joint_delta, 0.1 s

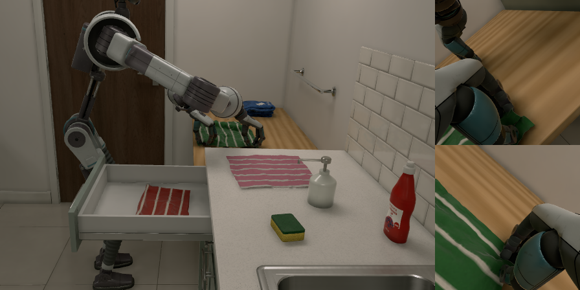R joints 84 47 -92 104 29 -59 74, 723 -157 819, 3 0 -100, 100 4 3, 9, tips 22 46 151, 30 73 153, 6 76 153. L joints 70 29 -90 124 14 -78 71, 485 -103 822, 3 -2 -100, -90 43 -3, 21, tips 21 -36 153, 30 -78 155, 6 -79 155. Torso joints 508. Base. Camera 31 -2035 1503, 25 91 -33, 97 -25 5

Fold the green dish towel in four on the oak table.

R499500500499495501502496t500502499i500499500m500498500 L498501498497492503501485t501488497i500508497m500504498 B500500500
